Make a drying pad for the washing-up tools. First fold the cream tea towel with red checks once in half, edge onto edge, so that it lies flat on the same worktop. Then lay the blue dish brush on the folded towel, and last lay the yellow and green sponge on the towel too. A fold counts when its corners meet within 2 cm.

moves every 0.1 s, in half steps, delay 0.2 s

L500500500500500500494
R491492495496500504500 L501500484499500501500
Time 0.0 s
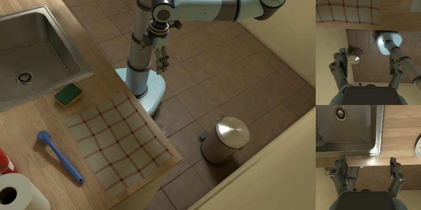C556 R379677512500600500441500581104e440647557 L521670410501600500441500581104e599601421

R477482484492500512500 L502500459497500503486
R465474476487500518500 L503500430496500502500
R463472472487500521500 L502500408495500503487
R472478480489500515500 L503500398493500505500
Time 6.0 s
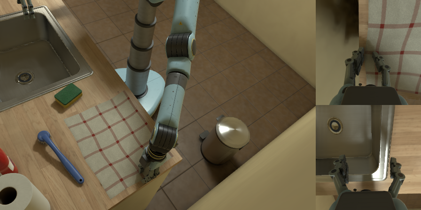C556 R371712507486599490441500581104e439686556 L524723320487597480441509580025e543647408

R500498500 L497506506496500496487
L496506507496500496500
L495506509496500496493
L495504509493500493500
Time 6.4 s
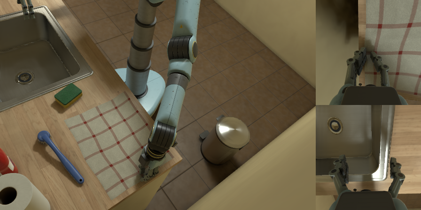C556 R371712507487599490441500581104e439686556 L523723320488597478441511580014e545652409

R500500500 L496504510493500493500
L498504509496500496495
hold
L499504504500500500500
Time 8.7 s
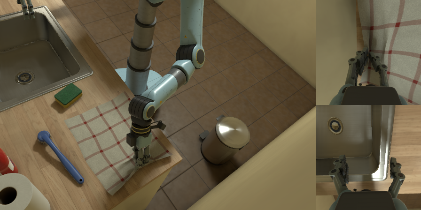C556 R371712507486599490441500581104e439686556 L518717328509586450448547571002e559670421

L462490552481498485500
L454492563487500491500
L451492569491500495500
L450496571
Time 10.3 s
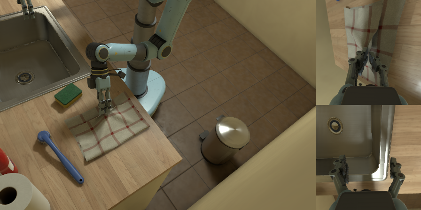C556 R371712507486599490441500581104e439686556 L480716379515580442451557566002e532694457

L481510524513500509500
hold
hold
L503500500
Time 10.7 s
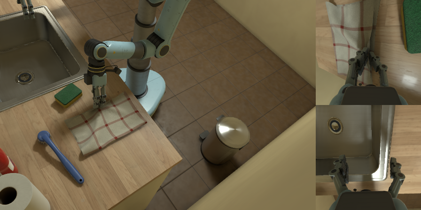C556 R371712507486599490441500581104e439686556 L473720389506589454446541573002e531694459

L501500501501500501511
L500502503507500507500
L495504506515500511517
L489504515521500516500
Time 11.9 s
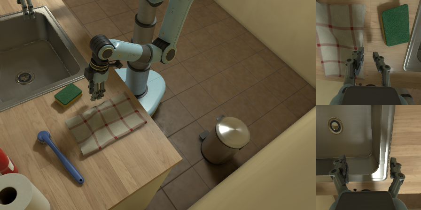C556 R371712507486599490441500581104e439686556 L469711395487597481441507580026e536690446

hold
hold
hold
L502498486499510499497
L503498470497520497494
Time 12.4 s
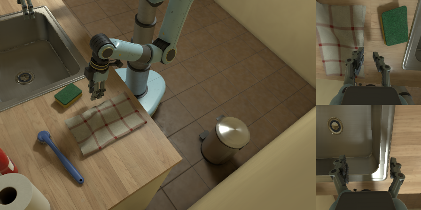C556 R371712507486599490441500581104e439686556 L469710394487597481441507580026e536689445

L505498456496528496500
L506498449495532493497
L506496446495536493500
L504496445495536493497
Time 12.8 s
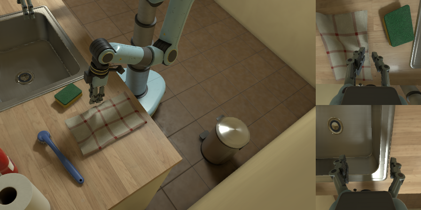C556 R371712507486599490441500581104e439686556 L469710389486597481451509587020e537687441

L506496446494536495500
L506496446493536493497
L506498446493536493500
L504496445493536493500
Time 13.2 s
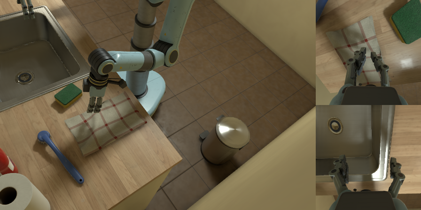C556 R371712507486599490441500581104e439686556 L470710376486597482479514597012e536682434

L506498446495536493500
L506496446494534492496
L506496446493534493500
L506496446493536493494
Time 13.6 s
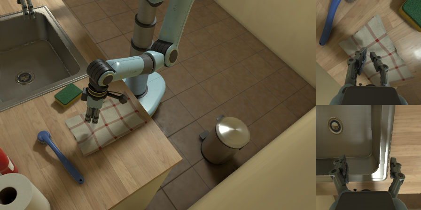C556 R371712507486599490441500581104e439686556 L471710364487598483505518598009e534676429

L506496446494536495500
L504498445494536492500
L500506443494536492500
L496514445493536493500
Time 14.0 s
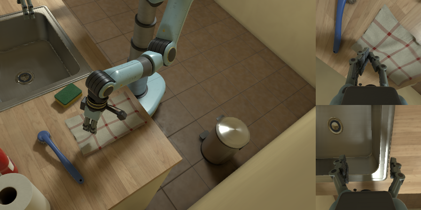C556 R371712507486599490441500581104e439686556 L473709353486598483531521593000e530670423

L490528448494532495500
L486540458494526495500
L486542479496516496500
L489536501
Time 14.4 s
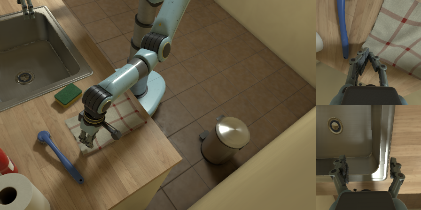C556 R371712507486599490441500581104e439686556 L471714342487598483554521582000e523660419

L492532509
L493530510
L493520507
hold
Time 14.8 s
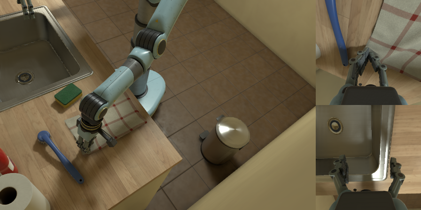C556 R371712507486599490441500581104e439686556 L469721341487598482558522579000e518656419

hold
hold
hold
L497474500496500504510
L490448502491500510522
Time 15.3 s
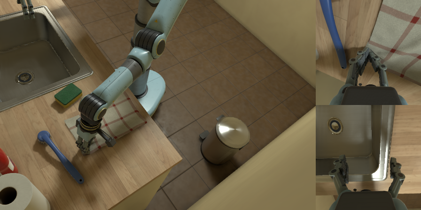C556 R371712507486599490441500581104e439686556 L469723342487598482558522579000e517657419

L473438503485502516500
L455444502481502521530
L439458499477502525500
L433474496477502525513
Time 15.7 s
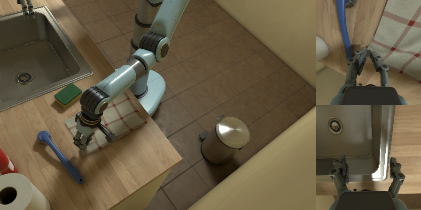C556 R371712507486599490441500581104e439686556 L466715342481595476556530577019e522663421

L440486498480502522500
L452488500484502518500
L473494500491502510500
hold
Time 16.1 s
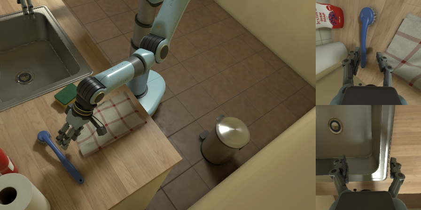C556 R371712507486599490441500581104e439686556 L455709341467587464551549571045e523668424

L500498500
hold
hold
hold
L492516490499498501500
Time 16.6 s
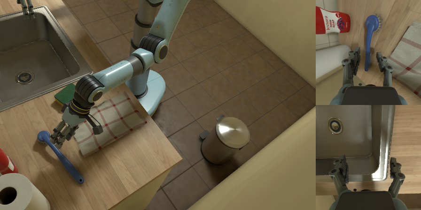C556 R371712507486599490441500581104e439686556 L450708341461583460549556567045e522669425

L485532481499496501500
L482540478
L483534480500498500500
L485532481
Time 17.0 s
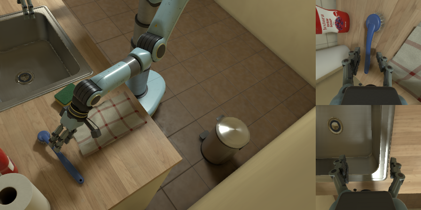C556 R371712507486599490441500581104e439686556 L448713339461583459547556568045e520667425

L486528485
L491518492
hold
hold
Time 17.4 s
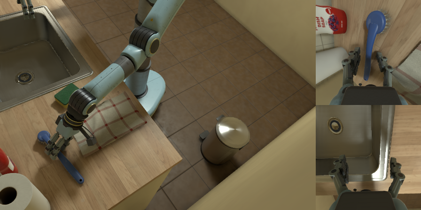C556 R371712507486599490441500581104e439686556 L445719335462583459547556568045e513659423

L501498501500500500460
L501498501500500500460
L500498500500500500460
L500498500500500500467
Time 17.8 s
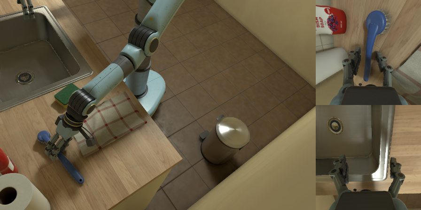C556 R371712507486599490441500581104e439686556 L445720335462583459547556568043e512658423

hold
hold
L501496501
L506482503
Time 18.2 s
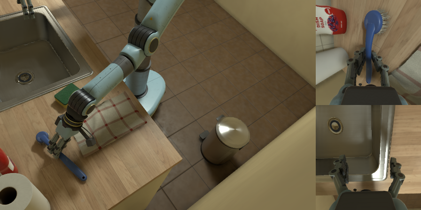C556 R371712507486599490441500581104e439686556 L444720335462583459547556568014e511658423

L507462504
L510450507
L509452508
L506470505
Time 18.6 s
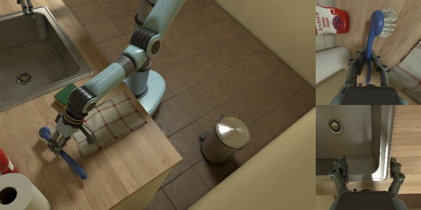C556 R371712507486599490441500581104e439686556 L445715336462583459547556568009e514660423

hold
hold
hold
L512494505500490500500
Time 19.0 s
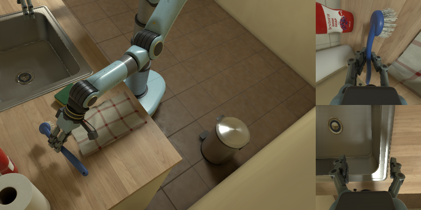C556 R371712507486599490441500581104e439686556 L446710336462583459547556568009e516663423

L525490511500478500500
L535488518500470500500
L541486520500464500500
L542486522500462500500
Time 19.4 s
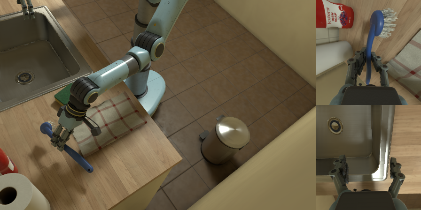C556 R371712507486599490441500581104e439686556 L449709338466583455540556572009e518666425

L544488523501462501500
L544490523501462501500
L545494522501460499500
L544500523501460499500
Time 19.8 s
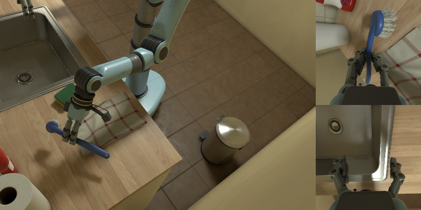C556 R371712507487599490441500581104e439686556 L457706342477582448522556580009e523673429

L544504523500462500500
L544508523500462500500
L544508523501460499500
L544510523501460499500
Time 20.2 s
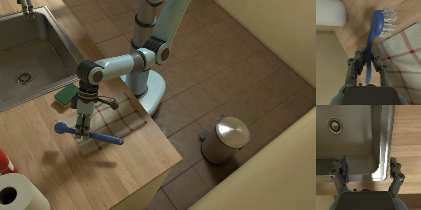C556 R371712507486599490441500581104e439686556 L467706347494582443497556582009e526677432

L544508523500462500500
L545510525500462500500
L545508525501460499500
L542510525503460500500
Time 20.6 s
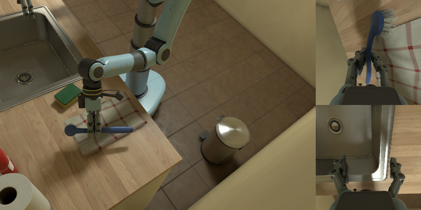C556 R371712507486599490441500581104e439686556 L476708352509582444474556578009e528680435

L542510525503462500500
L541518523500464500500
L535524521500470500500
L521534513500480500500
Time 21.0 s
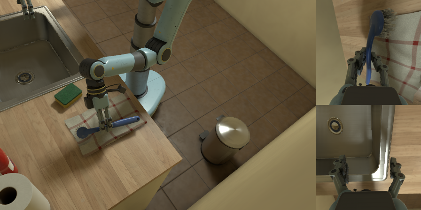C556 R371712507486599490441500581104e439686556 L485710356524583449454556569009e529682436

L509538505501492499524
L503528503
L501510501500500500500
hold
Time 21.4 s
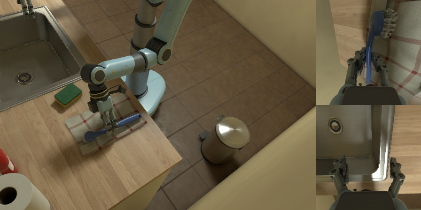C556 R371712507486599490441500581104e439686556 L489717359531583453446556563013e529683438

L500498500
hold
hold
hold
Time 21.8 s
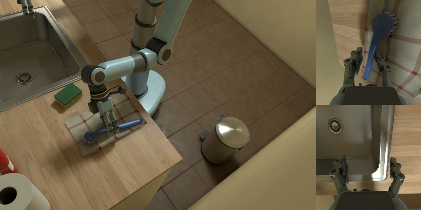C556 R371712507486599490441500581104e439686556 L489718359531583453446556563034e530684438

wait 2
L491478516
L479458532502500504512
L463450550502498513500
L451454561504496520533
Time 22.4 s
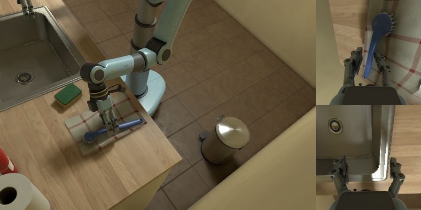C556 R371712507486599490441500581104e439686556 L488715361530583453446556563034e529684439

L443464567506496527500
L436476569507496531536
L434486570507494534500
L433490572509494535517
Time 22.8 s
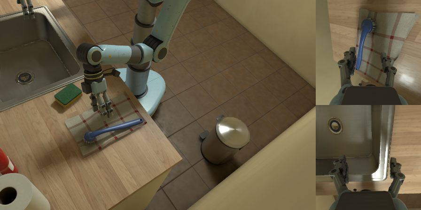C556 R371712507486599490441500581104e439686556 L478707373518588456436545563072e526685443

L432496573509494535500
L429504573509494535500
L429510573509494535500
L432512573509496535500
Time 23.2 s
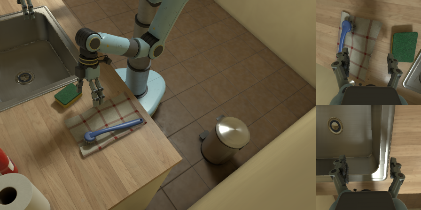C556 R371712507486599490441500581104e439686556 L464705388498592461425525562095e522688450

L440514564507496531500
L450512552506496524500
L472506531504498514500
hold
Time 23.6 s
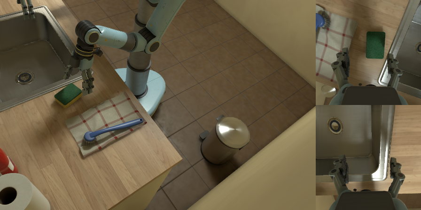C556 R371712507486599490441500581104e439686556 L450708401479591465420504559095e520692461

hold
hold
L489518488
L479536476
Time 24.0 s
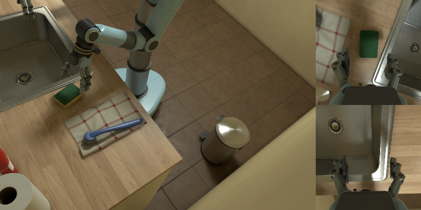C556 R371712507486599490441500581104e439686556 L448708404475591466419500559095e519693465

L477546474
L482544478
L488542484
L492536488499500501500
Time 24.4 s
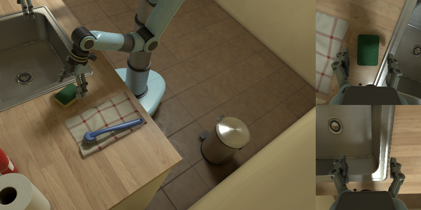C556 R371712507486599490441500581104e439686556 L444716400476591467419500559095e518692463

L497524492
L500508497
hold
L501498501500500500460
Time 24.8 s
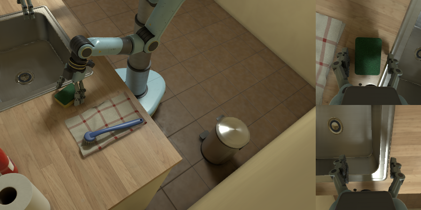C556 R371712507486599490441500581104e439686556 L442723398475591466419500559095e518692462

L501498501500500500460
L500498500500500500460
L500500500500500500467
hold
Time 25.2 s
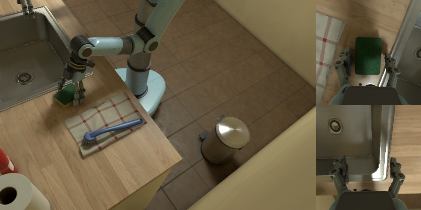C556 R371712507486599490441500581104e439686556 L443722398475591466419500559079e518692462

hold
L500498503
L503482505
L509464508
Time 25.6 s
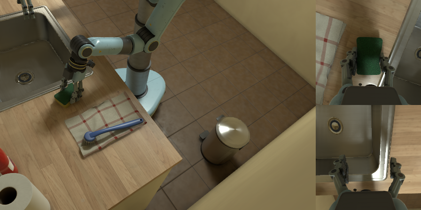C556 R371712507486599490441500581104e439686556 L443722398475591466419500559054e518692462

L512452508
L513454506
L507470504
hold
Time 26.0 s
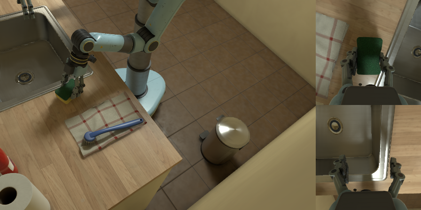C556 R371712507486599490441500581104e439686556 L444715399475591466419500559054e518692462

hold
hold
L525488490500506500500
L551478482500512500500
L578476470500516500500
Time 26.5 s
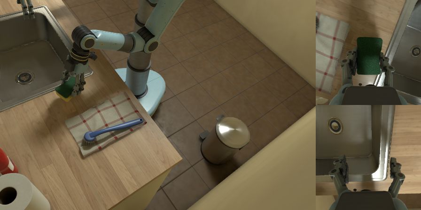C556 R371712507486599490441500581104e439686556 L445712399475591466419500559054e518691462

L592480464500518500500
L600490461500520500500
L600502461500522500500
L600512461500522500500
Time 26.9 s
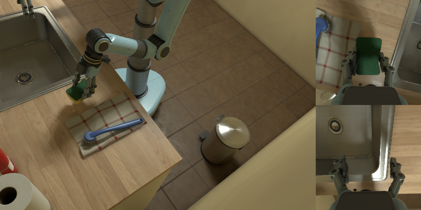C556 R371712507487599490441500581104e439686556 L456709395472591468425500566054e534692451

L596518462501522499500
L574532472501516499500
L546544482500510500500
L519552493
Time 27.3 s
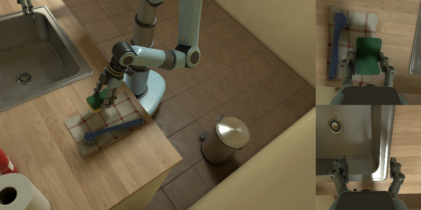C556 R371712507487599490441500581104e439686556 L479710386467591473437500578054e564684437

L507550498500502500524
L501532501
hold
hold
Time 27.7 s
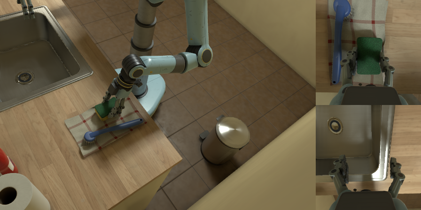C556 R371712507486599490441500581104e439686556 L485720383466591475441500581057e572682437

hold
hold
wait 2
L501472501
L503442500
